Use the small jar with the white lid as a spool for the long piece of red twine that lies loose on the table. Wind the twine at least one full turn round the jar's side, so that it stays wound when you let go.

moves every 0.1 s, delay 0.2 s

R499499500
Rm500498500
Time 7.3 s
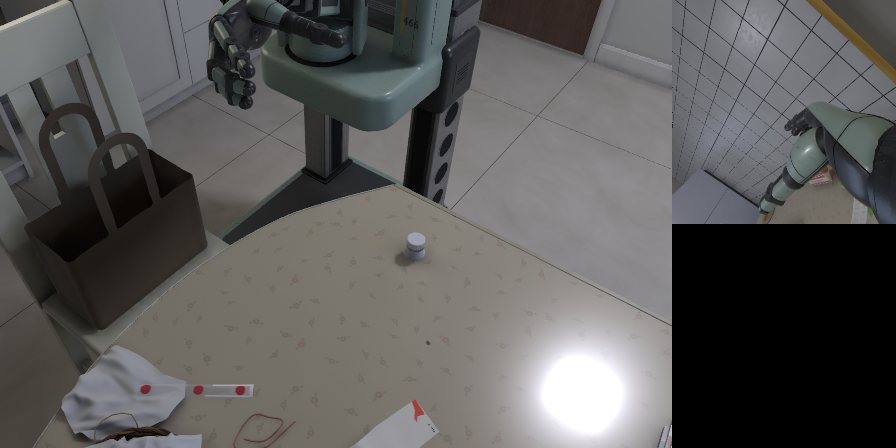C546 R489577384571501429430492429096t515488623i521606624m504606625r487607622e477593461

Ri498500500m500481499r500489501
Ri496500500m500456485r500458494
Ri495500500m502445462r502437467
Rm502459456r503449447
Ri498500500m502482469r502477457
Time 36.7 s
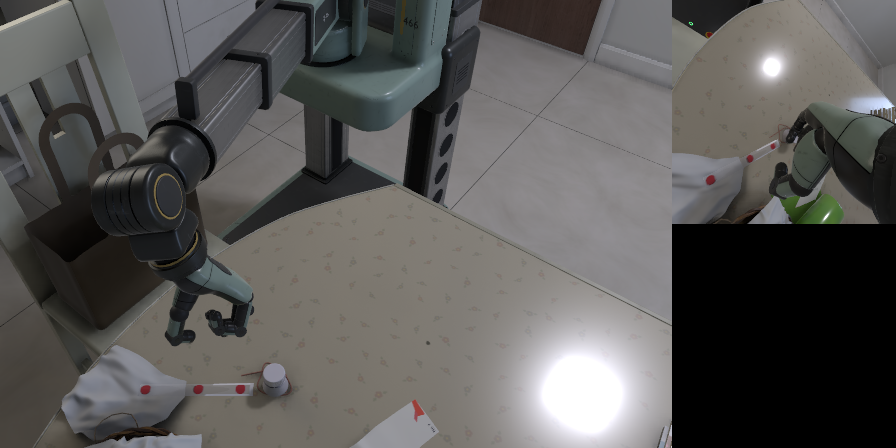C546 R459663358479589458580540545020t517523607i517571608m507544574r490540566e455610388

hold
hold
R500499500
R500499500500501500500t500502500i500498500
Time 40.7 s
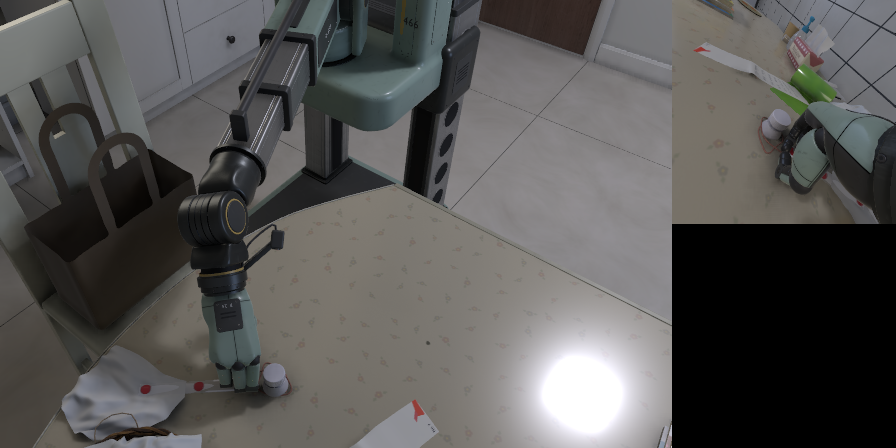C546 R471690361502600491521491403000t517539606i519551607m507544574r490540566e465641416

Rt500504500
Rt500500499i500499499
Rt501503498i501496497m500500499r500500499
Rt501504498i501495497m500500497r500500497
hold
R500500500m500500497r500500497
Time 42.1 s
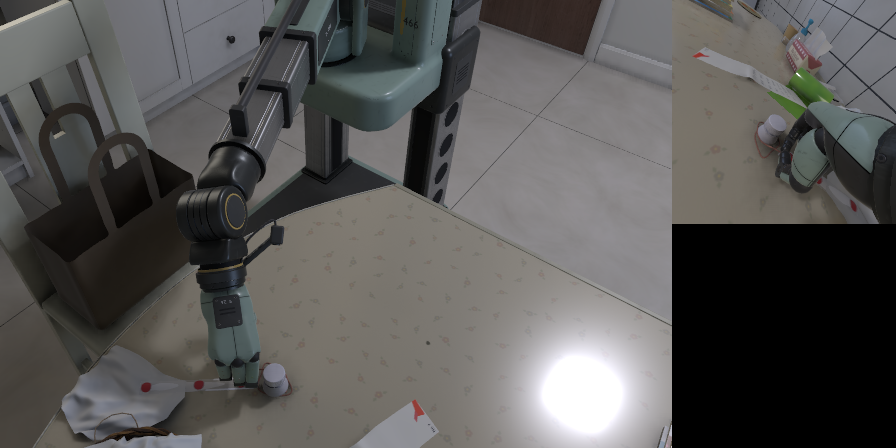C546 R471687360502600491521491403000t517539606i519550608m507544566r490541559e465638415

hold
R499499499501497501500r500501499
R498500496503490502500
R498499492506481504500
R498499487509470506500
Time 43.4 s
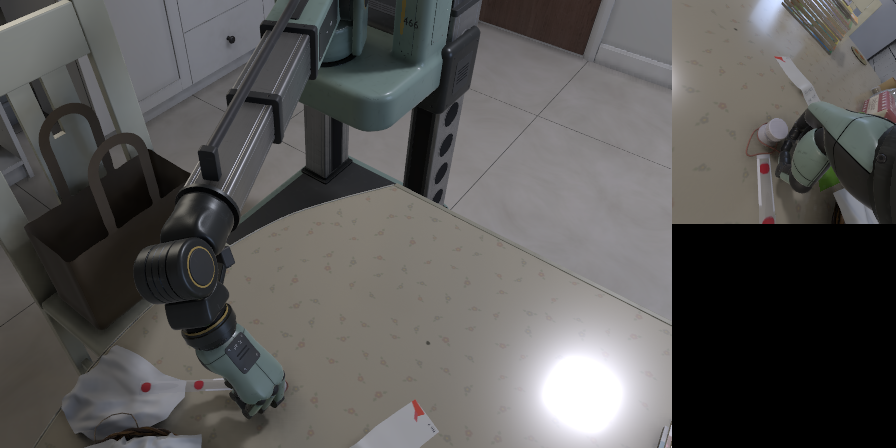C546 R473687350480598498591518463000t517540606i519550608m507544564r490543557e461632382

R515499494497459507500
R515499497498459506500
R516499499498460504500
R515499501499461503500
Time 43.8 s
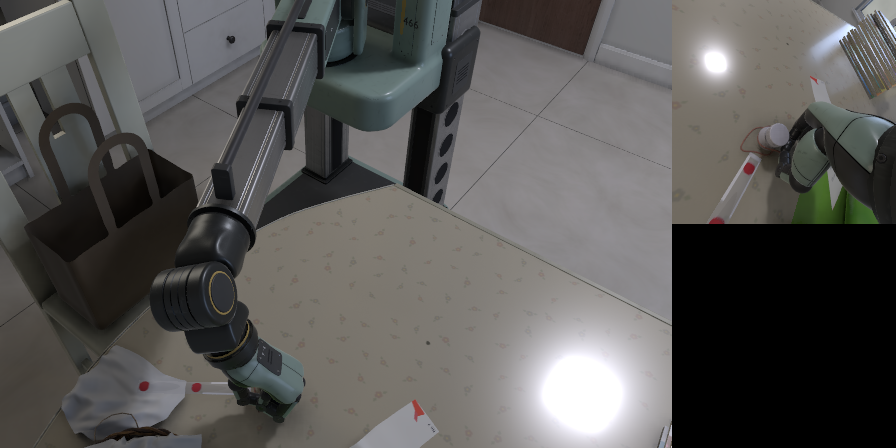C546 R478686347475596485596526505000t517540606i519550608m507544564r490543557e466631375

R515500504499461502500
R515499506499460502500
R513499509499460502500
R512499511498461502500
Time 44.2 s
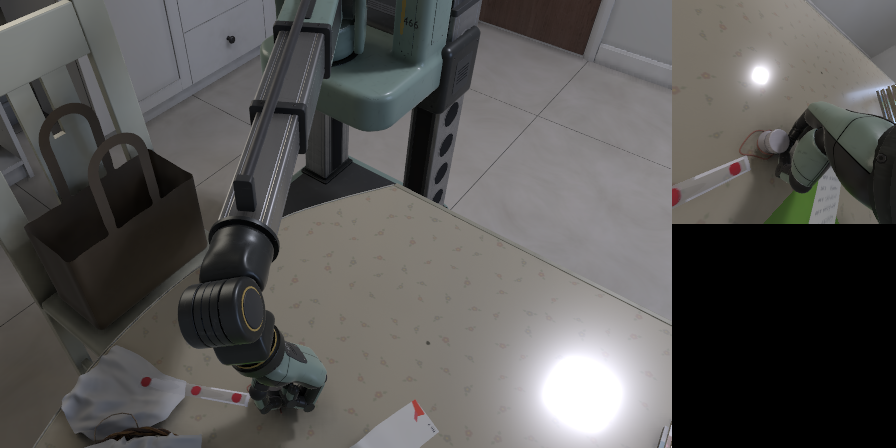C546 R484686347482594472582530550000t517540606i519550608m507544564r490543557e474630370

R509499511498464501500
R506499510499470501500
R504499507499479501500
hold
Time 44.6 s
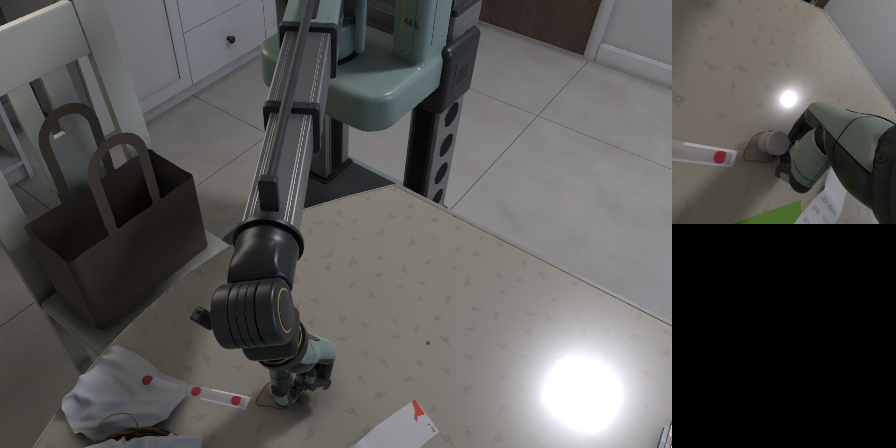C546 R488686351496593464550533580000t517540606i519550608m507544564r490543557e481630370

R500499502500496500500
hold
hold
hold
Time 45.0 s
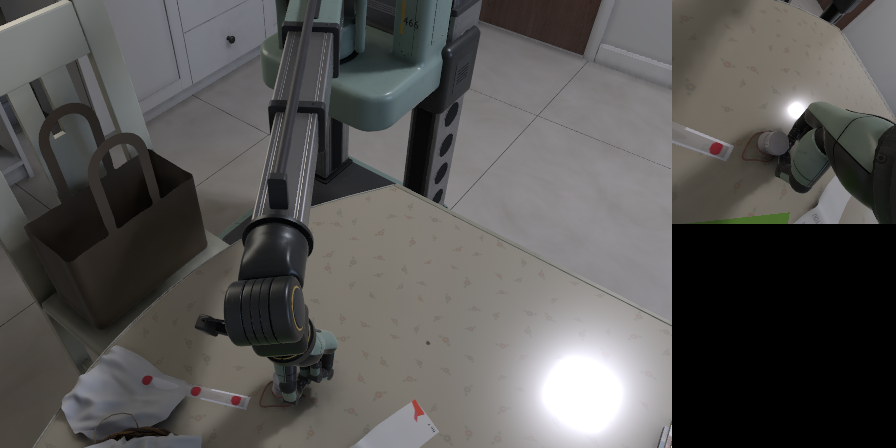C546 R489686352500593464538534586000t517540606i519550608m507544564r490543557e483630370

Rt501502498i501498497m500500501r500500501
Rt500496500i499507499m500501503r500499504
Rt500488501i498516500m500500504r500497507
Rt499485502i497517501m499499508r500498507
Rt499488500i498513500r500499505
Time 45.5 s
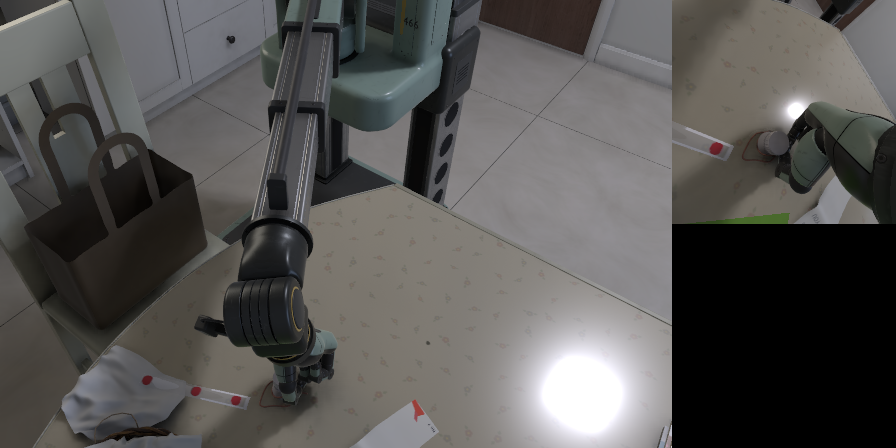C546 R489686352500593464538533586000t518536606i519557607m507545567r490541561e483630370

Ri499506500m500500505
hold
Rm500500501
R500498500
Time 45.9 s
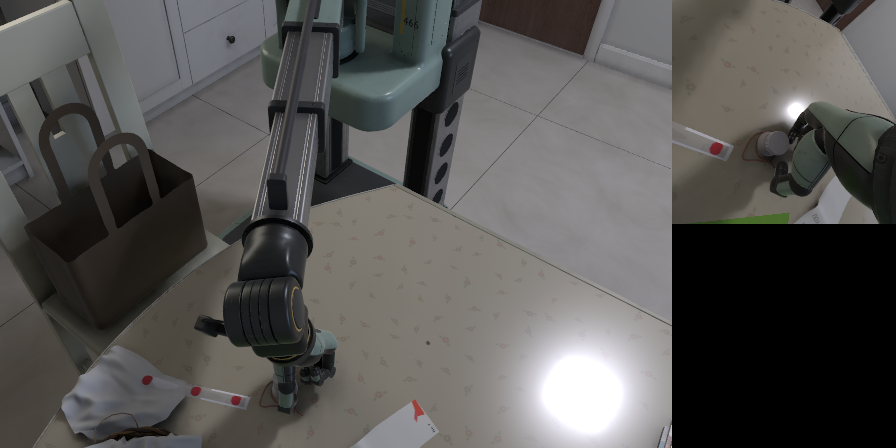C546 R489686352500593464538533586018t517524606i517570608m506544574r490540566e483630370

R501495499500501500500
R502489499500504500500
R501481498500509500500
R499475499501516500500
R495473500503524499500
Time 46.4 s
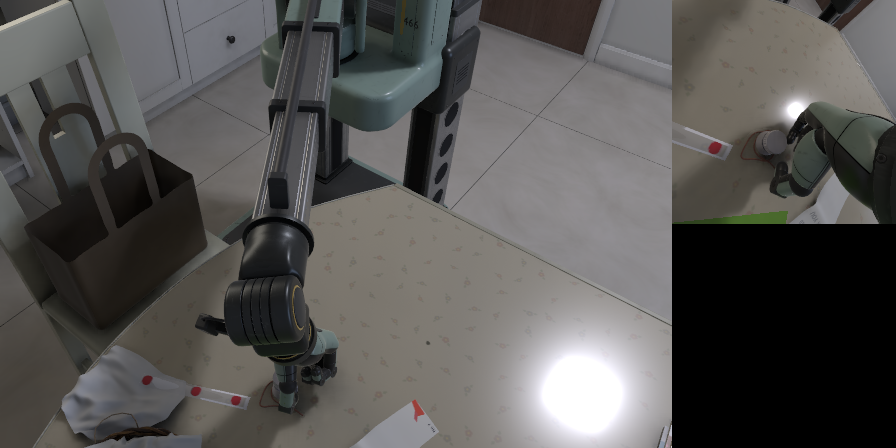C546 R490685352500593464539533586018t517524606i517570608m506543574r490540566e484628370

R491476500504532498500
R488483501505539498500
R487487501505543497500
R486490501505544497500
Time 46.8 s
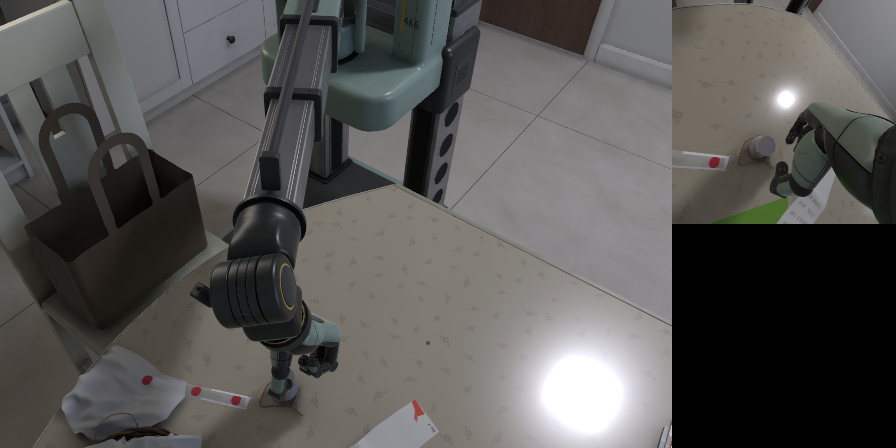C546 R488677351491594468560531573018t517524606i517570608m506543574r490540566e481621370

R486491501504545496500
R486492501504545495500
R485493502503545494500
R485494502503544494500
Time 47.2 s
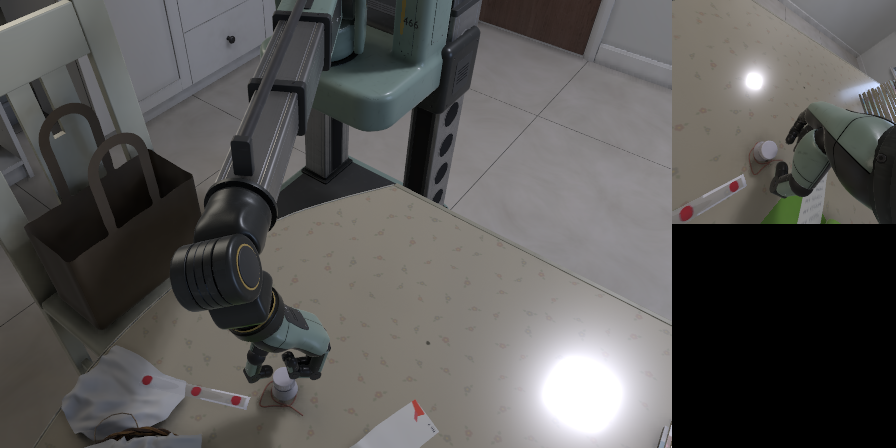C546 R483672352479597484593524527018t517524606i517570608m506543574r490540566e470618375

R484494503502544494500
R484495503501545494500
R484495503500545494500
R484495503499545494500
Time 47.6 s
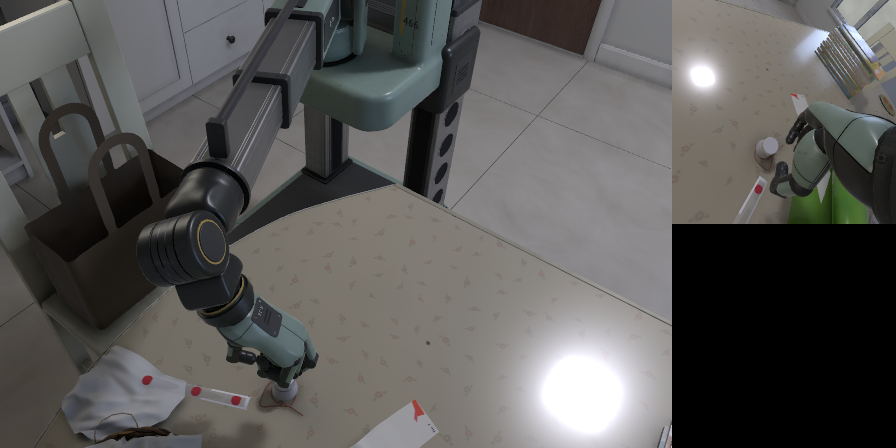C546 R478671353482598499595517474018t517524606i517570608m506543574r490540566e463618383

R485495504498543494500
R486496504497542495500
R487497504497537496500
R490497503498528497500
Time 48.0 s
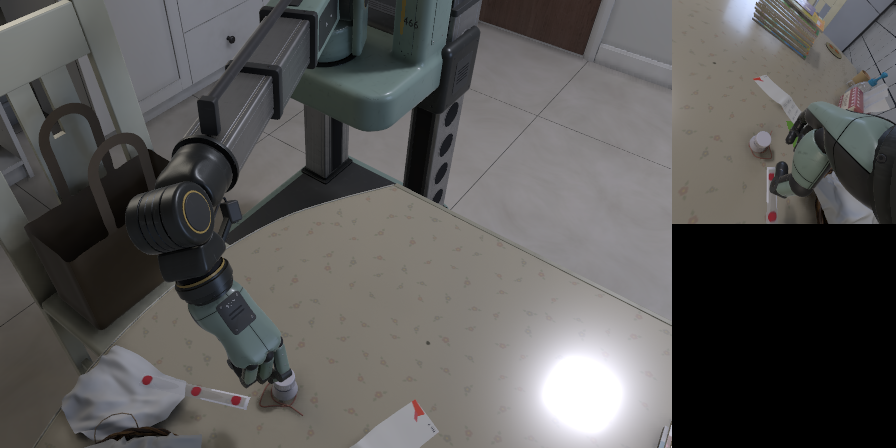C546 R473669354491599506568511428018t517524606i517570608m506543574r490540566e461618394

R494498502499517498500
R497499501499508499500
hold
hold
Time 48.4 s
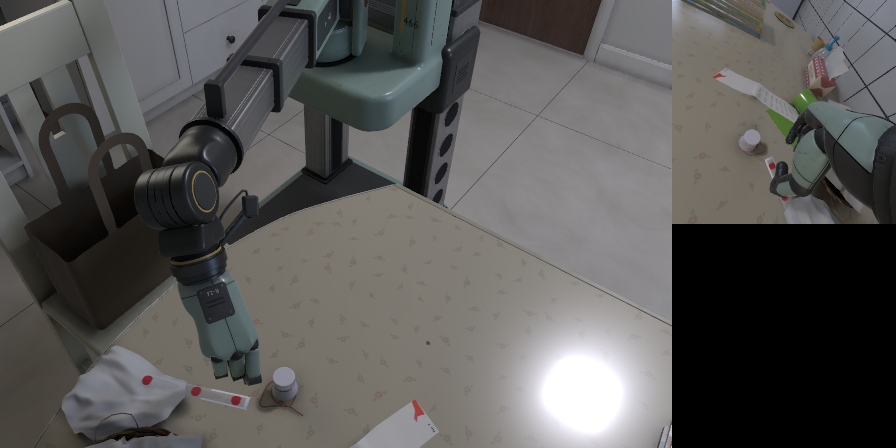C546 R470669355497600506543507410018t517524606i517570608m506543574r490540566e461618399

hold
R500494503t500497500i500503500
R500487506t499493501i499507500
R500477511t499490503i499510502
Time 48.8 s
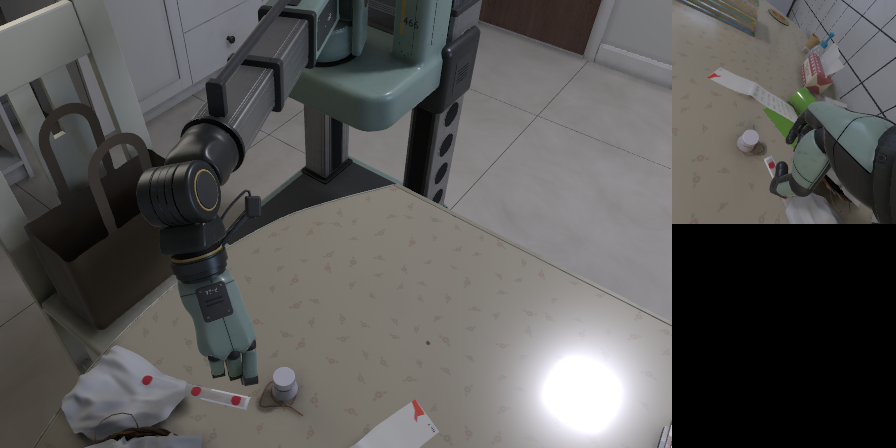C546 R470668355497600506541507409019t517523606i517570608m506543574r490540566e462618400

R500469514t499492503
R500464517i499504502
R501463517
R500469514
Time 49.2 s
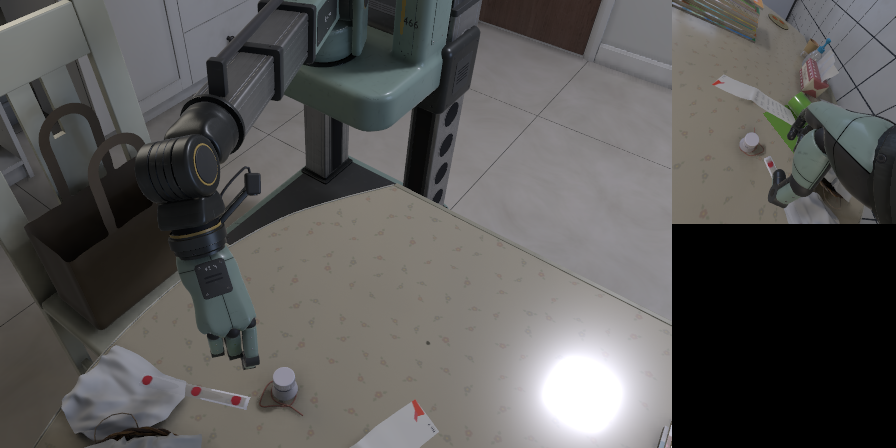C546 R470660359497600506541507409033t516514609i516580610m506543574r490540566e462613403

R500478510
R500488505
hold
hold
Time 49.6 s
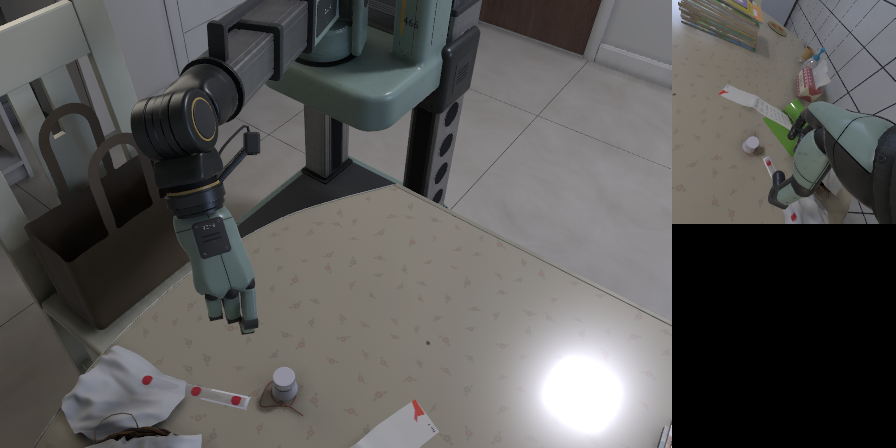C546 R470650364497600506541506409034t516513609i515580610m506543574r490540566e462604408

R499499500
hold
hold
hold
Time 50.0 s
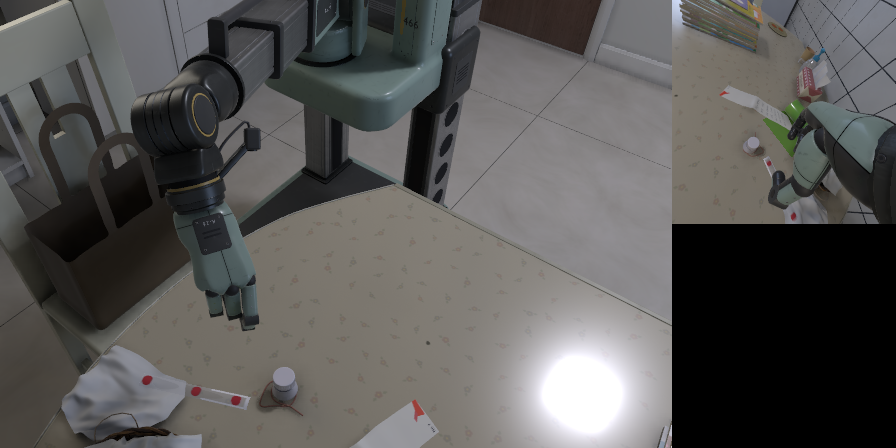C546 R470650364497600506541507409034t516513609i515580610m506543574r490540566e462603408

hold
hold
hold
hold
